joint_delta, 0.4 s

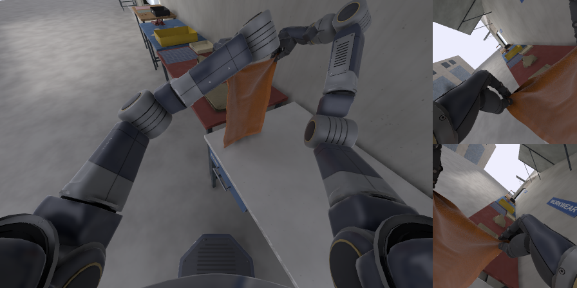R joints 17 85 -2 40 45 -78 -39, 746 -237 1247, 35 24 -91, 76 50 42, 0, tips 15 37 124, 22 51 126, 2 49 125, -12 47 122, -28 49 110. L joints -11 93 -61 59 14 -100 66, 647 -39 1245, 39 14 -91, -86 -31 -41, 2, tips 18 -36 125, 22 -54 127, 9 -53 127, -13 -47 122, -27 -49 109. Torso joints 630. Base. Head 0 52. Camera 111 -1 1485, 62 0 -79, 0 -100 0

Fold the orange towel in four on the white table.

R491490497481496522487500t506542476i495474487m503490494r500500500l500500500 L511476496504490519507498t503458476i496529486m496515492l500500500 B500500500 E499500
